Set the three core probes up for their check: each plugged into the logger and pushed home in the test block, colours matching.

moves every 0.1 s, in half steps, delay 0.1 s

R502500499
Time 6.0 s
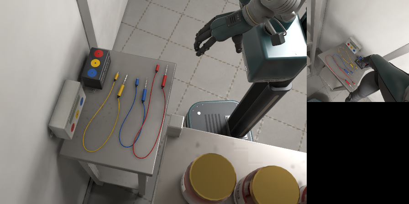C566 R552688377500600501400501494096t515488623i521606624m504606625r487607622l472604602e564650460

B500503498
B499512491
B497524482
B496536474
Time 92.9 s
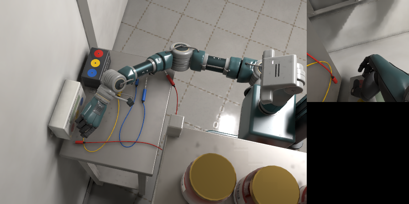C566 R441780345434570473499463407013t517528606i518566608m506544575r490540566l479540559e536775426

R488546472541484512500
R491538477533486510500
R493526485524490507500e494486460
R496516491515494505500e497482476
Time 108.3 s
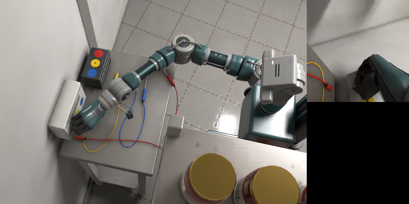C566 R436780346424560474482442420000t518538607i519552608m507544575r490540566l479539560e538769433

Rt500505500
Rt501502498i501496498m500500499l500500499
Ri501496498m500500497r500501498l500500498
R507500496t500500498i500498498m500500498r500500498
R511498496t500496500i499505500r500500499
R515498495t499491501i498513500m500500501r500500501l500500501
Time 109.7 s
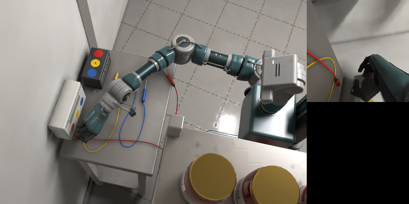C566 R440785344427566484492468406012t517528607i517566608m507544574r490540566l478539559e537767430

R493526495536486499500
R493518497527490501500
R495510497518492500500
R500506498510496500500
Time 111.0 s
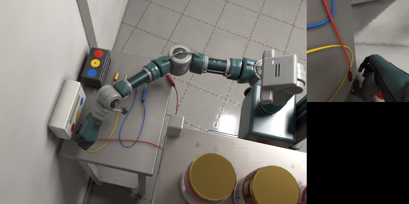C566 R435797344428569497504500400012t517528607i517566608m507544574r490540566l478539559e533766417

R496526499
R500514498
R502510500
hold
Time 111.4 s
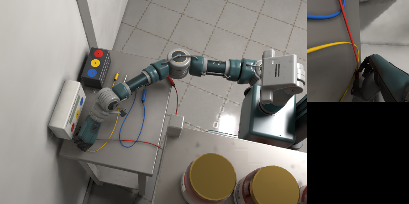C566 R434802344428569497504500400012t517528607i517566608m507544574r490540566l478539559e533770415

hold
hold
R502498498t500505500i500495501
hold
Ri501495500
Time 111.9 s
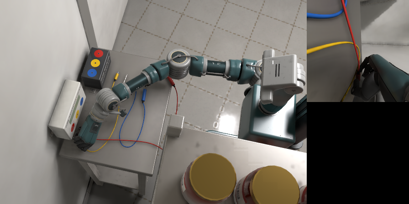C566 R434802344428569497504500400009t517530607i518564608m507544574r490540566l478539559e533770415

R502498500i501494500
Rt500501500i501494500
Rt500502500i500494500
Rt500502498i500497497m500500499
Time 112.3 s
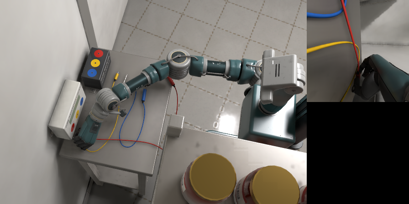C566 R434802344428569497504500400003t517532607i518558609m507544574r490540566l478539559e533770415

Rt501509494i502491493m500500497r500501498l501501498
Rt502516490i503486489r500500497
Rt502517490i503485490m500500497r500500497l501500497
Rt502518490i503483489m500500497r500500497l500500498
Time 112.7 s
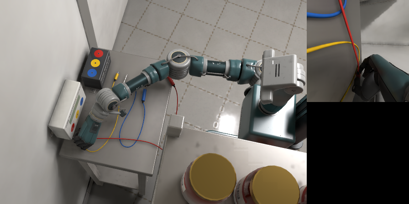C566 R434802344428569497504500400002t518534606i519557608m507544572r490540564l479540558e533770415

Rm500500497r500500497l500500498
Ri503482489m500500497r500500497l500500498
Rm500500497r500500497l501501498
hold
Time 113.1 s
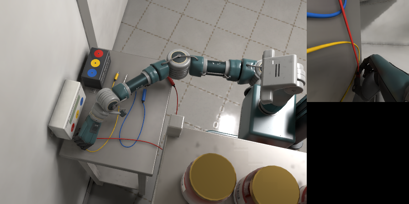C566 R434802344428569497504500400002t517534607i519557608m507544568r490540560l479540555e533770415

Rt503518489m500500497r500501497l500501498
hold
Rm500500497l500500498
hold
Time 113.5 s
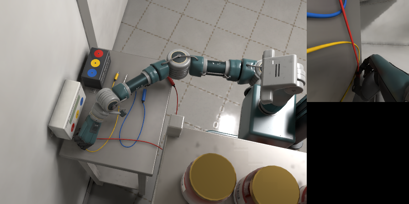C566 R434802344428569497504500400002t518534607i518557608m507544565r490541557l479541552e533770415

Rm500501498r499501499l500501499
hold
R504496499
R504494499r500502499
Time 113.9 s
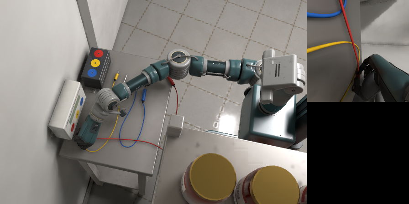C566 R434802344428569497504500400002t518533607i518557608m507545562r490542556l478542551e533770415

R506486499
R510478498498502500500
R522466498492502502500
R536454497488504500500
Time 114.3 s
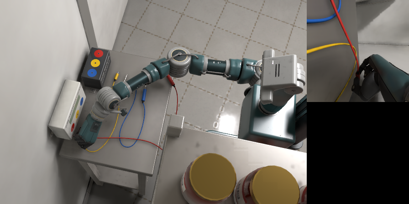C566 R435799344428569497503499400003t519533607i518556608m507545562r490543556l478542551e533769416

R553442498482506502500
R569436496476508503500
R569434500470510504500
R562436502464512503500
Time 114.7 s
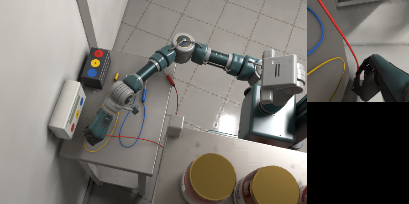C566 R447786344426567490499484401003t519533607i518556608m507545562r490543556l478542551e537763430

R542446506460512504500
R519452512460512504500
R495464517462512504500e509552523
R475476517468510502500
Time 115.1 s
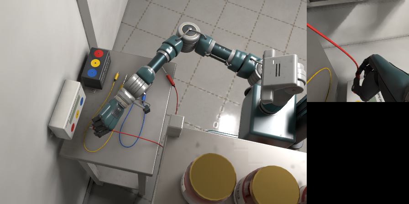C566 R453774346423560479491456410003t519533607i518556608m507545562r490543556l478542551e542762442

R466490515478508502500t500519488
R467494511486506503500e493550483
R477502507e495546485
R482506504e495528485
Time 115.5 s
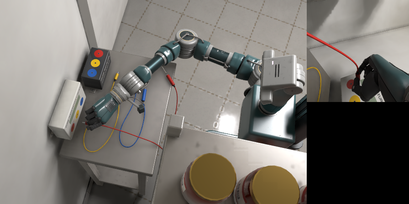C566 R447772349421555474487443419002t518533607i518557608m507545562r490543556l478542551e542773442

R492502500
hold
hold
R502500498
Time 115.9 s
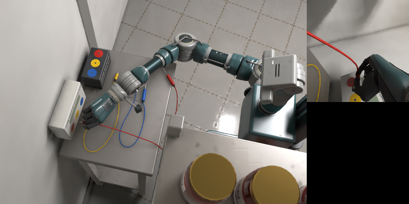C566 R445772350421555474487443419002t518534607i518557608m507545562r490543556l478542551e541776440

hold
hold
hold
hold
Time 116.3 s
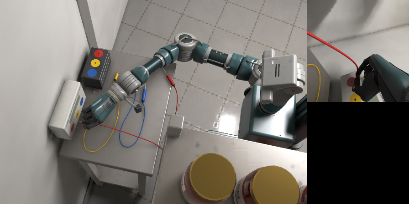C566 R444773350421555474487443419002t517534607i518557609m507545562r490543556l478542551e541776440

R501504494
R498510488500502502500
R493520483501502504500
R487526478501502506500e493530475
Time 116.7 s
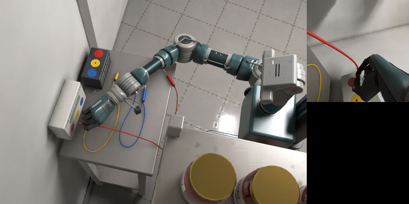C566 R444774349420554475487443419002t517534607i518557609m507545562r490543556l478542551e541777439

R486524480501502506500e494536473
R487518484501502506500e495530475
R488510492e497514484
R489504498500502502500e496496493
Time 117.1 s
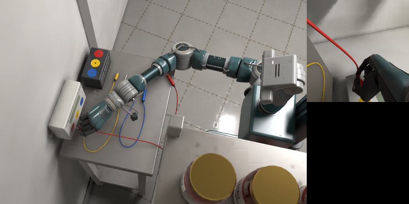C566 R440779345418551476488443419002t517534607i518557609m507545562r490543556l478542551e540783434

R488500500e495484495
R490498500e495484495
R492498500e497492495
Re497494496
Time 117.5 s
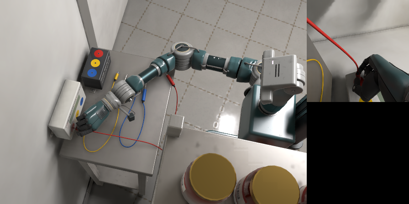C566 R437779346417551477488443419002t517534607i518557609m507545562r490543556l478542551e539782432

R500500498
hold
hold
R498500498t503520486i505481486
R496498499500498500500t503521486i505480486
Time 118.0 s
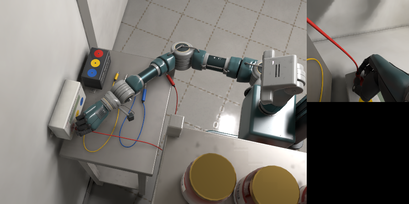C566 R437779346417551477488443419002t517534607i518557609m507545562r490543556l478542551e539781432

R496498499
R494500501
R494502501500500498500
R496500501
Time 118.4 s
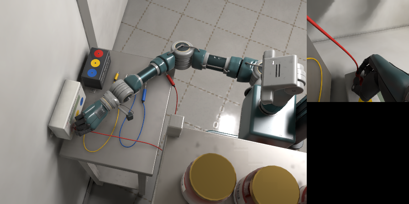C566 R436779346417551476489443419002t519534607i518557608m507545562r490543556l478542551e538779432

R498500500
hold
hold
hold
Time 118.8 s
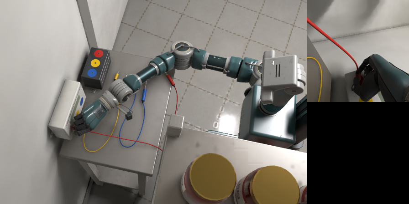C566 R435779346418552475488443419002t519534607i518557608m507545562r490543556l478542551e538779431

hold
R498502502502496502500t500523484i505478483
R496502503502494502500t501524483i506477482
R495500505500494502500t501525482
R493502506500492502500
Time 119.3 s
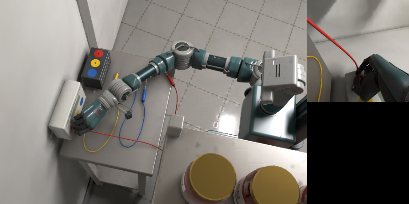C566 R435779346418551474491443418002t519534607i519557608m507545562r490543556l478542551e538779431

R487502509i506476481
R484502511
R484504511
hold
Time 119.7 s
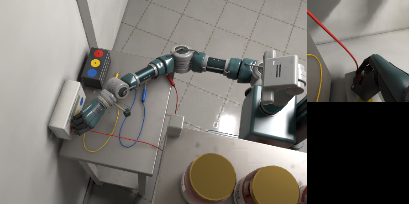C566 R434779346419551470495443418001t521535606i518557608m507545562r490543556l478542551e538783429

Rt499522486
Rt499518490
Rt502519489i505480484
Ri505479484
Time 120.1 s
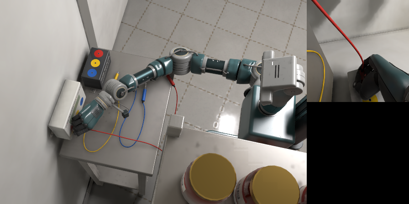C566 R433781346419551471495444417000t519541602i520551606m507545562r490543556l478542551e538784428

Rt502520487
R500484512
Rt501514491i503487489m500500502r500499502l500499501
R502486512t499500499i500502497m500499507r500498505l500499503
R502486510t498489503i498513501m500497508r500496507l501498507
R504486507t498487504i498514501m499499509r500498507l500498505
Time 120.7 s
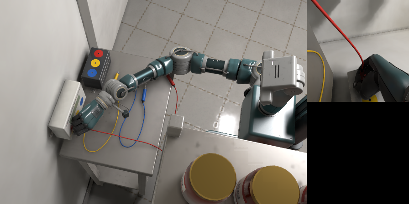C566 R433781346419551471494444417000t519541604i519551607m507544565r490542558l478541552e538784429

Rt499488503i498513500m499500508l500499504
R505494503t500495500i499507499r500501503l500499504
R507502496i500502500r500500502l500500504
R509504492i500498500l500500504
